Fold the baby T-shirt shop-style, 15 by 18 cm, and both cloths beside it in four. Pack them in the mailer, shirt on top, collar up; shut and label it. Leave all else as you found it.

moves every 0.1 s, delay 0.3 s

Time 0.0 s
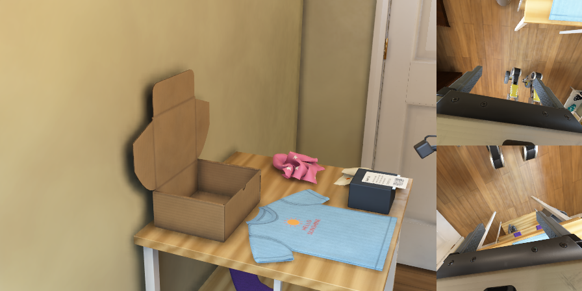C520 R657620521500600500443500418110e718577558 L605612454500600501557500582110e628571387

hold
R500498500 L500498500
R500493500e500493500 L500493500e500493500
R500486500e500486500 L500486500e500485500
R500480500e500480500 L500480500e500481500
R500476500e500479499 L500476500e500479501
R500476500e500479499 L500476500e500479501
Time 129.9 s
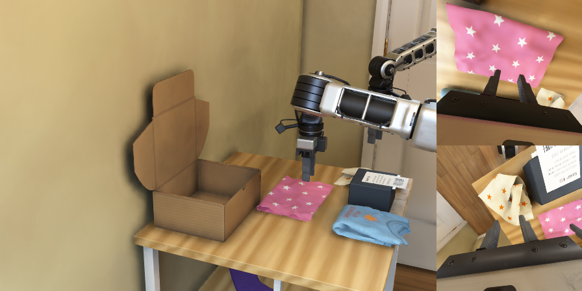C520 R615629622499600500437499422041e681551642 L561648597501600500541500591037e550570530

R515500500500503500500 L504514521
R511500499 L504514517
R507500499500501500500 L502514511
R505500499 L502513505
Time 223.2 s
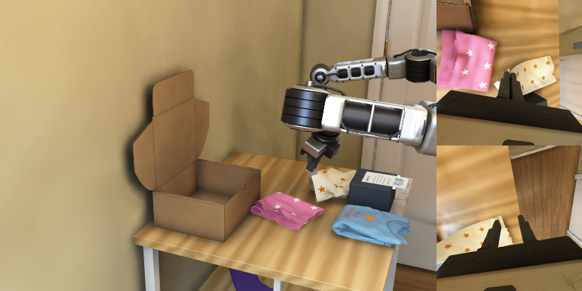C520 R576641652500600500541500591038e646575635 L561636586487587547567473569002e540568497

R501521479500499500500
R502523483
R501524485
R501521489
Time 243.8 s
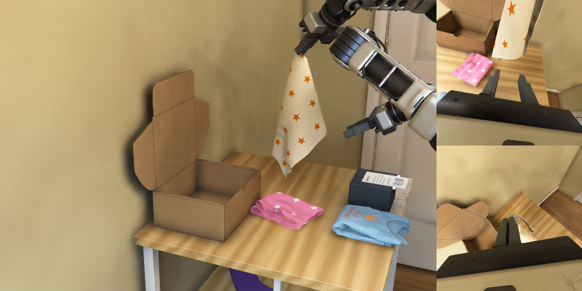C520 R552561609454572552581510558003e645529606 L586613594423553535541500591039e573548546

hold
hold
hold
hold
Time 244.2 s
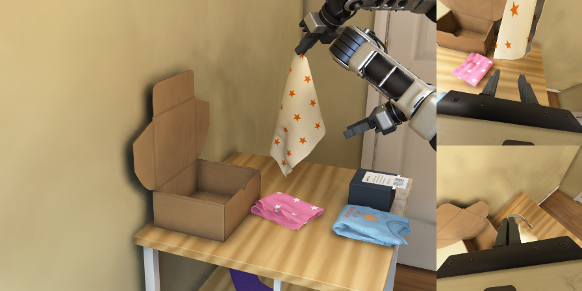C520 R552561609454572552581510558003e645529606 L586613594423553535541500591039e573548546

hold
hold
hold
hold
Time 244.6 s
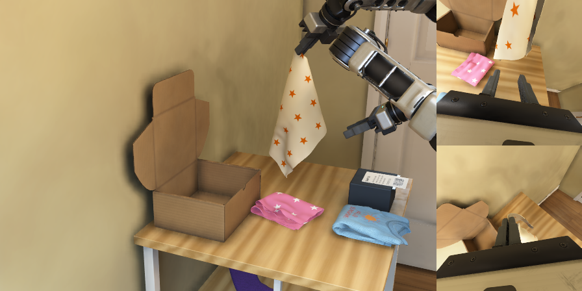C520 R552561609454572552581510558003e645529606 L586613594423553535541500591039e573548546

hold
hold
hold
hold
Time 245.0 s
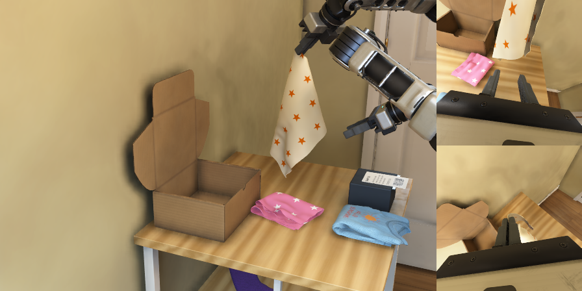C520 R552561609454572552581510558003e645529606 L586613594423553535541500591039e573548546

hold
hold
hold
hold
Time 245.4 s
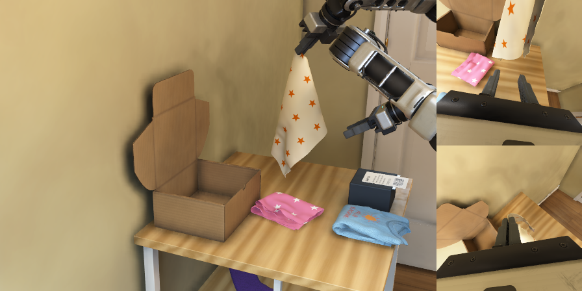C520 R552561609454572552581510558003e645529606 L586613594423553535541500591039e573548546

hold
hold
hold
hold
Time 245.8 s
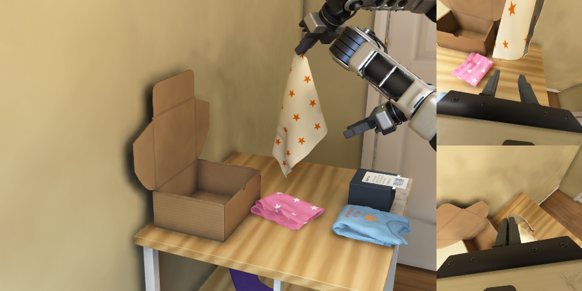C520 R552561609454572552581510558003e645529606 L586613594423553535541500591039e573548546

hold
hold
hold
hold
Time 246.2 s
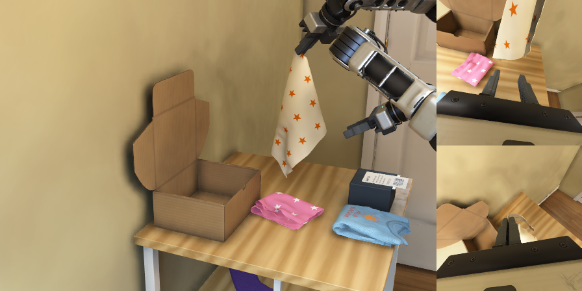C520 R552561609454572552581510558003e645529606 L586613594423553535541500591039e573548546

hold
hold
hold
hold
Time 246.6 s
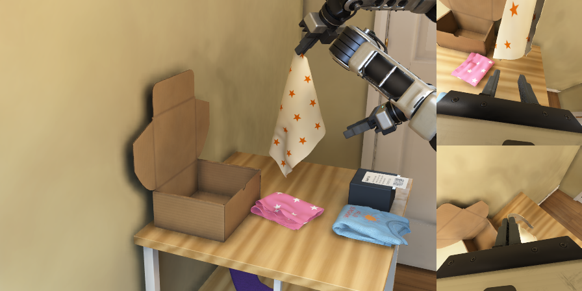C520 R552561609454572552581510558003e645529606 L586613594423553535541500591039e573548546

hold
hold
hold
hold
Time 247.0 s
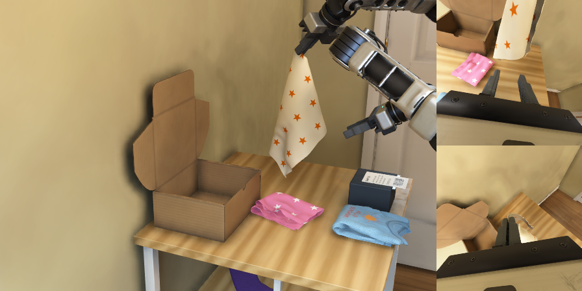C520 R552561609454572552581510558003e645529606 L586613594423553535541500591039e573548546

hold
hold
hold
hold
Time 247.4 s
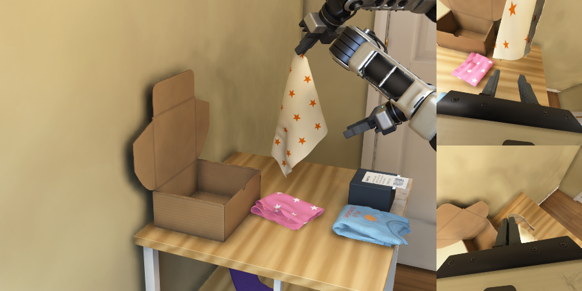C520 R552561609454572552581510558003e645529606 L586613594423553535541500591039e573548546

hold
hold
hold
hold
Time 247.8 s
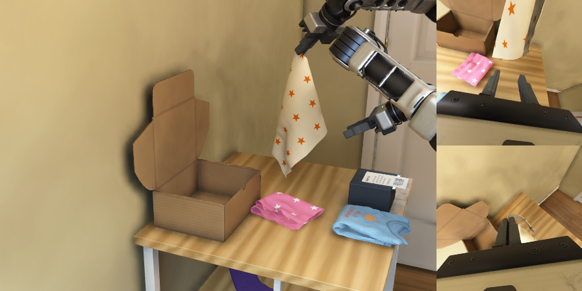C520 R552561609454572552581510558003e645529606 L586613594423553535541500591039e573548546

L500501505501500501500
L500503510
L500505516501500501500
L500506520501500502497
L498506520501500503500
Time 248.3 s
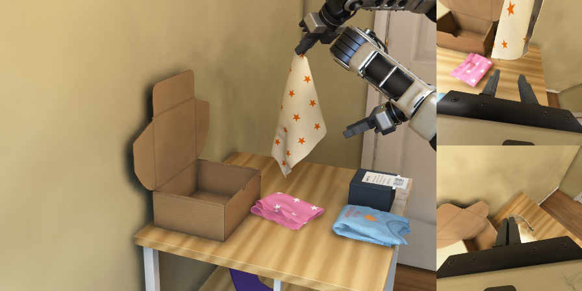C520 R552561609454572552581510558003e645529606 L586614596422552535541500591039e574548546

L497506519
L494506516501501502500
L491506514501500502500
L489505512501500502500e502502502
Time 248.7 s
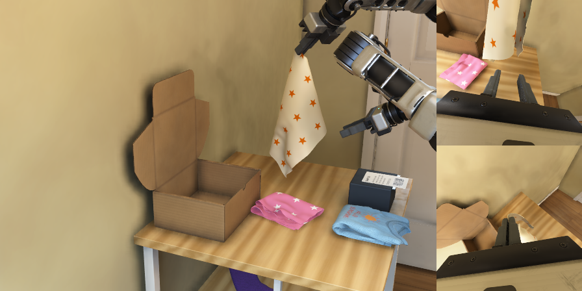C520 R552561609454572552581510558003e645529606 L585616604421549536541500591036e577552550

L487505510501500502497
L485505510501500502497
L484505510
L483505509501501501500
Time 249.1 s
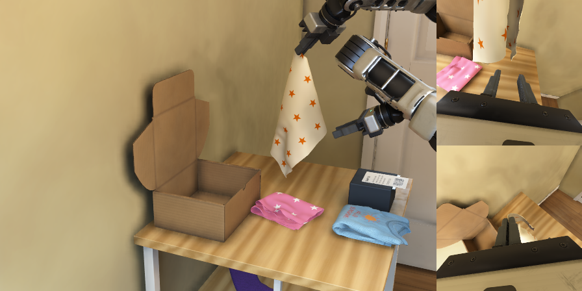C520 R552561609454572552581510558003e645529606 L581619610419546536541500591035e578554552

L482504509
L482504508
L482504507
L483505507
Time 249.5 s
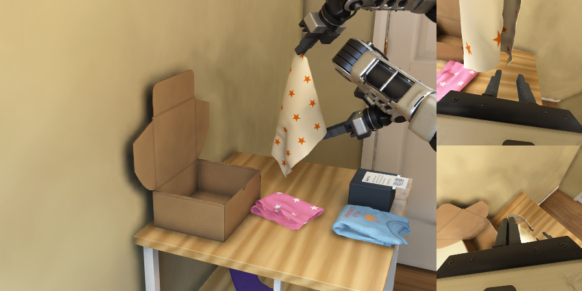C520 R552561609454572552581510558003e645529606 L573621614418544537542500591033e577556552

L483504506e489511496
L485503504
L489502503
hold
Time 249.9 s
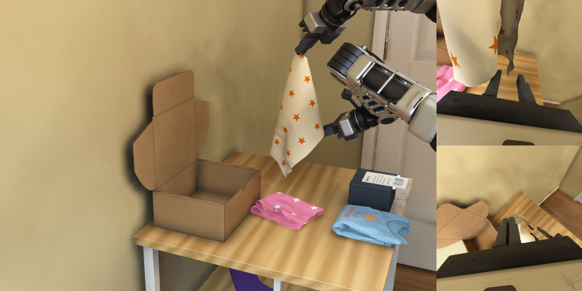C520 R552561609454572552581510558003e645529606 L566623618418544537542500591033e573558551

L499501500
hold
L500500500
hold
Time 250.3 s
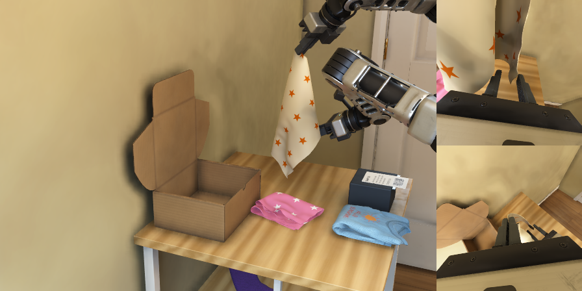C520 R552561609454572552581510558003e645529606 L562623619418544537542500591033e570561549

hold
hold
hold
hold
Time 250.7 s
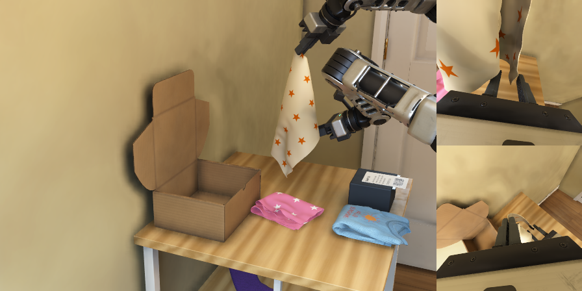C520 R552561609454572552581510558003e645529606 L562624619418544537542500591033e570561549

hold
hold
hold
hold
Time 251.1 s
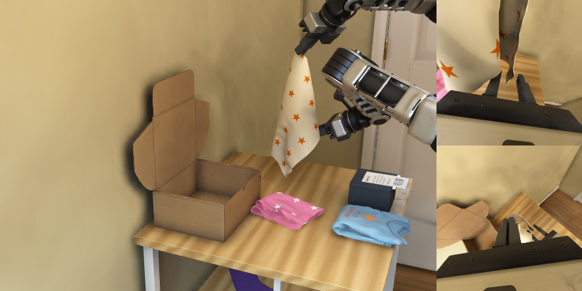C520 R552561609454572552581510558003e645529606 L562624619418544537542500591033e570561549

hold
hold
hold
hold
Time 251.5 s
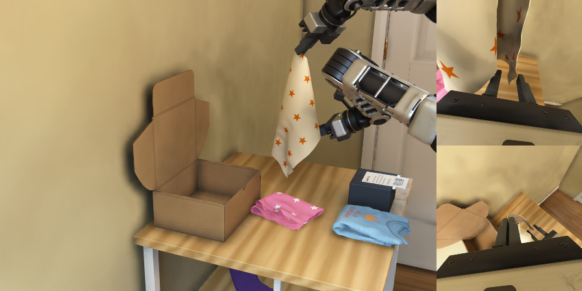C520 R552561609454572552581510558003e645529606 L562624619418544537542500591033e570561549

hold
hold
hold
hold
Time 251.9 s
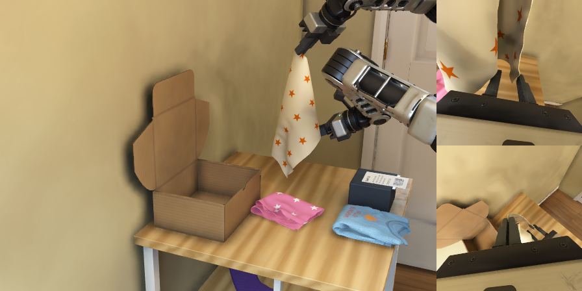C520 R552561609454572552581510558003e645529606 L562624619418544537542500591033e570561549

hold
hold
hold
hold
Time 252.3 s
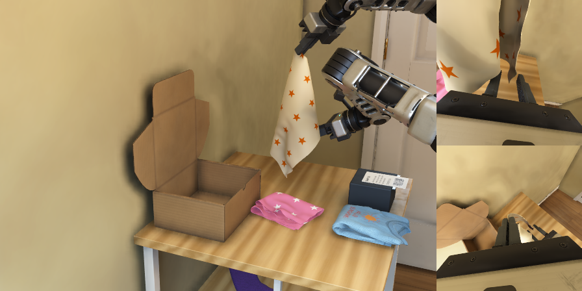C520 R552561609454572552581510558003e645529606 L562624619418544537542500591033e570561549

L499503502500500501497
L498506504500500501491
L497507504
L497506504
hold
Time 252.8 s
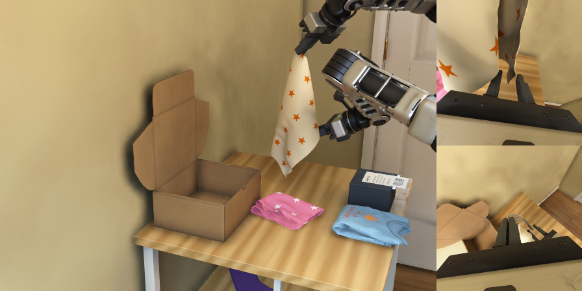C520 R552561609454572552581510558003e645529606 L561624619418544537542500591024e571561550

hold
hold
L499500500500500500488
hold
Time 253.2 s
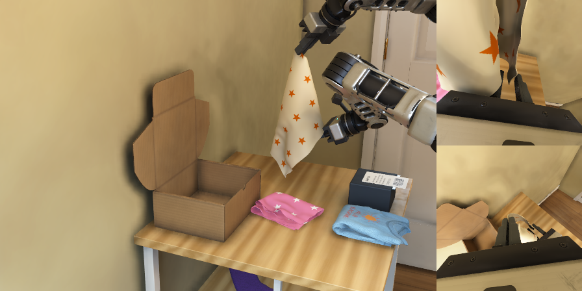C520 R552561609454572552581510558003e645529606 L560626621418544537542500591024e571563551

L500500500
hold
L500500500500500499488
L500500500
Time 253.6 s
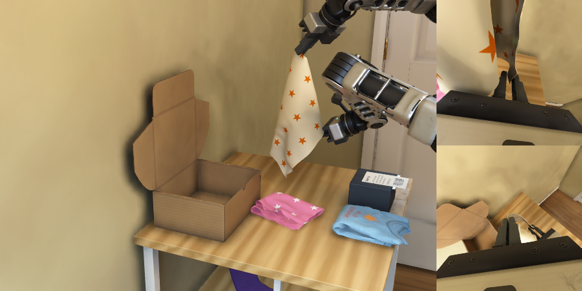C520 R552561609454572552581510558003e645529606 L560626621418544537542500591012e571563551

hold
hold
hold
hold
